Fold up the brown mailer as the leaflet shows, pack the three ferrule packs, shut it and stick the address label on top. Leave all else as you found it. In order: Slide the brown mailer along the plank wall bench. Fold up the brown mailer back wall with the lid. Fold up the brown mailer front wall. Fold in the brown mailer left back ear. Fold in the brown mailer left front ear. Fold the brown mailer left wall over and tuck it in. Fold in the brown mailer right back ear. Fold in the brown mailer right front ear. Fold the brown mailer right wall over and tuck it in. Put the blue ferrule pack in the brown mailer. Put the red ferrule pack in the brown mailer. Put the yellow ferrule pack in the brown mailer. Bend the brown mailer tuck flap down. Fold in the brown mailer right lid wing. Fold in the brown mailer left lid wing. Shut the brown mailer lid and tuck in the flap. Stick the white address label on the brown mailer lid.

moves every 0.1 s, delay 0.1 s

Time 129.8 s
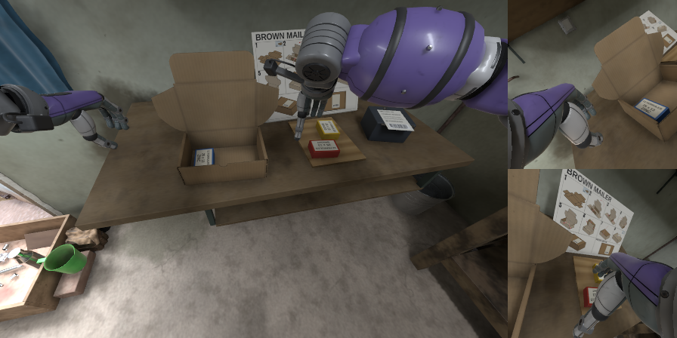C548 R533572357500600500544500590096t515488623i521606624m504606625r487607622e590526300 L423565335507596527492527404036t515479624i521428625m504428625r488427621e378526234

R505495506500520500500
R506495505500519500500
R506496505500519500500e487491506
R505496505500519500500e485483506
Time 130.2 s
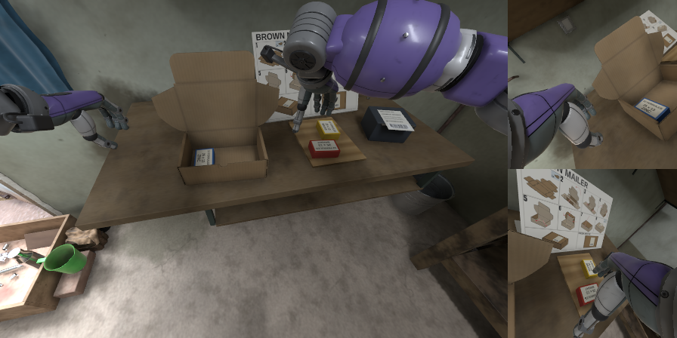C548 R535570359500600500568500573096t515488623i521606624m504606625r487607622e584525303 L423565335507596527492527404036t515479624i521428625m504428625r488427621e379526234

R505494505500520499500e484480506
R505495505500520499500e483481505 Le500500501
R506495506500519500500e483482504
R506495505500519500500e483481503
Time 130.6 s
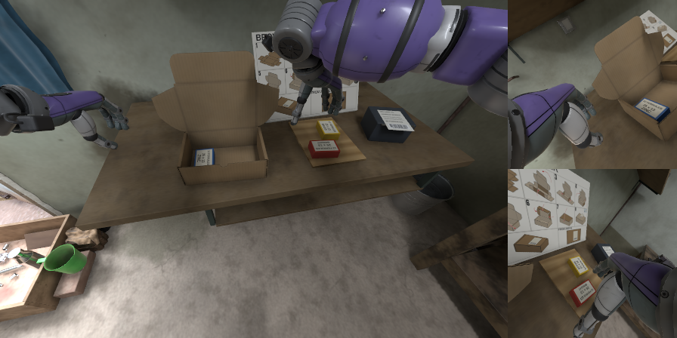C548 R538568361500600500588500547096t515488623i521606624m504606625r487607622e576516306 L423565335507596527492527404036t515479624i521428625m504428625r488427621e379526234

R510499505500519500500e486485502
R519508506500518500500e493490500
R530519507500518500500e501499499
R539527507500517500500
